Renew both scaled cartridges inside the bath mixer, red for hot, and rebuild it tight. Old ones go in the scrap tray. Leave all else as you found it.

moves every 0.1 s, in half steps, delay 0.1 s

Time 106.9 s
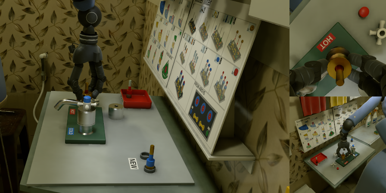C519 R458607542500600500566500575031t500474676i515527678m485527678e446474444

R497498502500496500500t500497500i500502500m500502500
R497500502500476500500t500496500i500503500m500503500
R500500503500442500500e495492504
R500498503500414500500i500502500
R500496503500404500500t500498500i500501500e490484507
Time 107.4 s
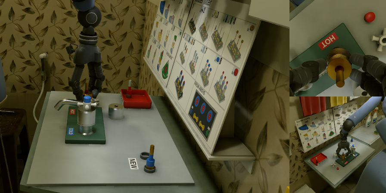C519 R458608542500600500543500590039t500469677i515530678m485531678e446473444

R501498502500404500500
R501498502500404500500e490486507
R501498502500404500500
R500498503500404500500e490486507
R500498503500404500500
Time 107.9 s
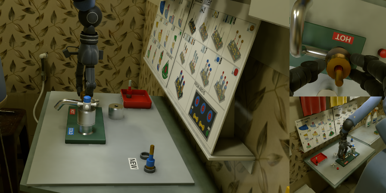C519 R459607542500600500457500590041t500467677i515531678m485531678e443469447

R500498503500404500500e490486507
R501496504500404500500
R499498506500404500500e490486510
R498498504501404502500
R498498504501404502500e489486508
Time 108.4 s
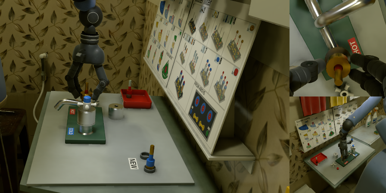C519 R459608542500600500403500524041t500467677i515531678m485531678e441465450

R500496503502402499500
R498498504502400499500e488484511
R498498504500400500500
R498498504500400500500e490484513
R498498504500398500500
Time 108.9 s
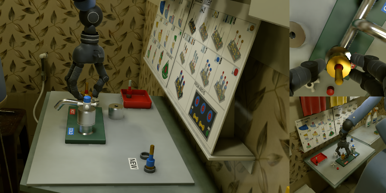C519 R459607543500600500422500438041t500467677i515531678m485531678e437460453

R497498502500400500500e489484508
R497498502501398502500
R497498502501400502500e486484511
R497498502502400499500
R495496504502398499500
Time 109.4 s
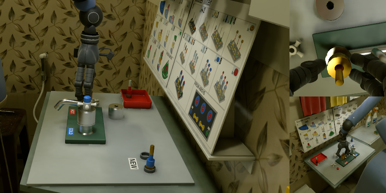C519 R459607543499600500502500400041t500467677i515531678m485531678e434456457

R496496501500398500500e488486511
R497498500500402500500e486484515
R498498501500402500500
R498498501501404502500t500505500i500495500m500495500e488488511
R497498500501404502500
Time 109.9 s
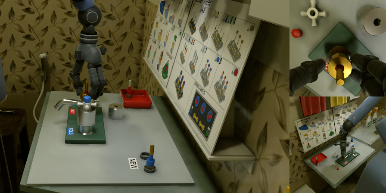C519 R458607543500600500581500441041t500467677i515531678m485531678e430452461

R497498500500410500500t500505500i500495500m500495500
R498498501500442500500t500505500i500500499m500500499e493494508
Rt500504499i500496499m500497499
R498500504t500513496i500489497m500490497
Rt500521492i500482495m500482495
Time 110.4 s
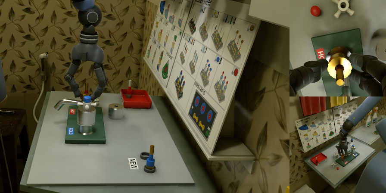C519 R458607543500600500599500490033t500473677i515529678m485529678e427449463

Rt500523491i500480494m500480494
Rt500524491m500480494
Rt500524490i500481494
hold
R500498503500502500500
R500498503500514500500
R498498504500534500500
R498498504500562500500e512510489
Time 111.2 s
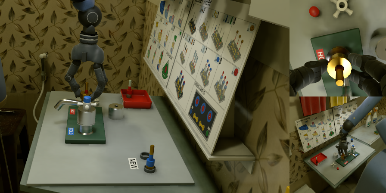C519 R458607543500600500599500485030t500474676i515527678m485527678e428450463

R498498504500586500500
R498498504499596498500e516516485
R500498503499598498500
R500498503498598501500e516518485
R500498503500600500500
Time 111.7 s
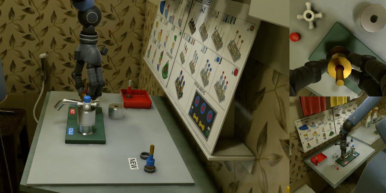C519 R458607543500600500563500422030t500474676i515527678m485527678e431453460

R500498503500598500500e515518484
R498498501500598500500
R498498501498598501500e515518486
R498498501497598500500
R498498501499600498500e515518486
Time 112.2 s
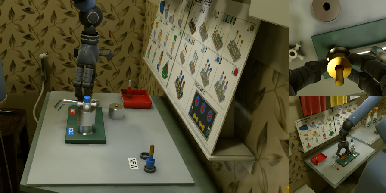C519 R459607543500600500477500403030t500474676i515527678m485526678e435457456

R497498500499600498500
R496498501500598500500e515518484
R496498501500598500500
R496498501498598501500e513518488
R496498501498598501500
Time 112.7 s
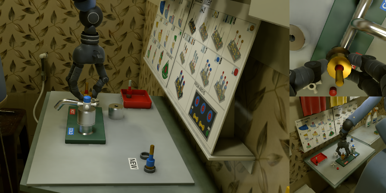C519 R459608543500600500409500458030t500473676i515526678m485526678e438461452

R496498501497600500500e513518488
R496498501499600498500
R494498502500598500500e513518488
R494498502500598500500
R494498502498598501500e512518489
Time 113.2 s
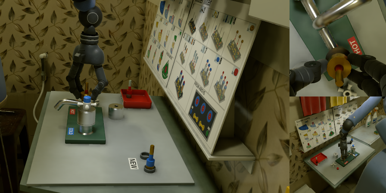C519 R459608542500600500411500546030t500473676i515526678m485526678e441466449

R494498502498598501500
R494498502498598501500e512518489
R494498502500600500500
R492498503500600500500e512516489
R492498503500598500500e511516492
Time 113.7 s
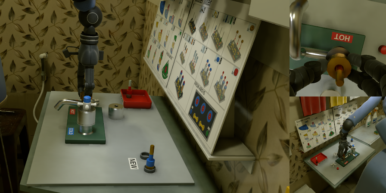C519 R459608542500600500482500598030t500473676i515526678m485526678e444470446

R492498503498598501500e511516494
R492498503498598501500e511520492
R495498504500580500500t500514495i500490497m500490497e508516491
R495498504500540500500t500501500i500499500m500499500
Rt500499500i500501500m500501500
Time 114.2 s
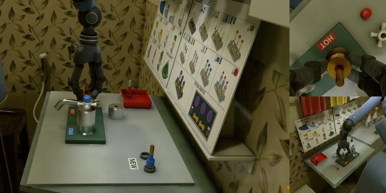C519 R458608542500600500563500578030t500473676i515526678m485526678e446473444

R495498504500496500500t500497500i500502500m500502500
R497500502500476500500t500496500i500503500m500503500
R498500501500442500500
R500498500500414500500e494490505
R501496502500404500500
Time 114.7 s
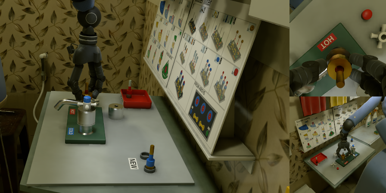C519 R458608542500600500551500586039t500469676i515530678m485531678e446473444

R500498503500404500500t500499500e490486507
R500500503500404500500i500501500
R501498502500404500500t500499500e490486507
R501496504500402500500
R501498504500402500500e490486510
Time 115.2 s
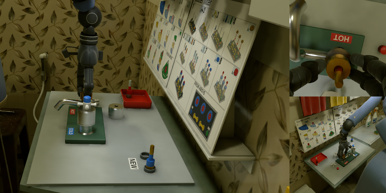C519 R458608542500600500466500594040t500468677i515531678m485531678e444469446

R500498503500404500500
R500496503500404500500e490486507
R500498503500404500500e490484507
R500498503500404500500
R499498506500404500500m500501500e492488506
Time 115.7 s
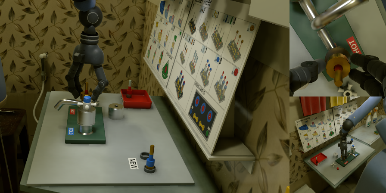C519 R459608542500600500405500532041t500468677i515531678m485531678e441465450

R498498504500402500500e488484511
R498498504501400502500
R498498504501400502500e489486508
R498498504502400499500
R495496504502400499500e487484512
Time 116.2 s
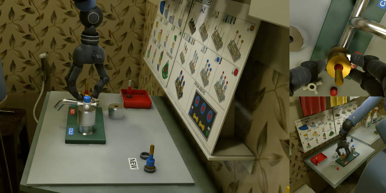C519 R459608543499600500416499445041t500468677i515531678m485532678e438461453

R497498502500400500500
R498498504500398500500e488484511
R497498502500400500500
R496496501501400502500e486484511
R497498502501400502500
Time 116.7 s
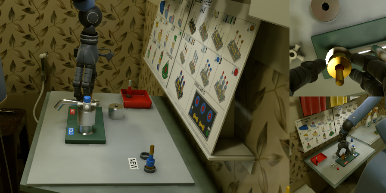C519 R458608543500600500494500400041t500467677i515531678m485532678e434456457

R497498502502400499500e487486512
R497498500502400499500
R497496500500402500500e487488510
R498498501500404500500t500505500i500494500m500494500e488488514
R498498501500404500500
